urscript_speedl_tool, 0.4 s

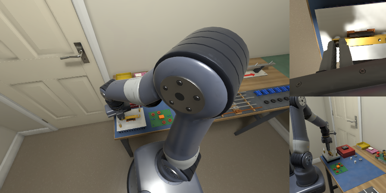R -125 550 278, 0 100 0, 93 0 37, 9. Base. Camera 624, 0 80 60, 100 0 0

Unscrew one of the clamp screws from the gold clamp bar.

speedl(in_tool([0.001, 0.000, 0.001, 0.00, 0.00, -0.54]), a=5)
rq_move(200)
set_base([0.000, 0.000, 0.000])
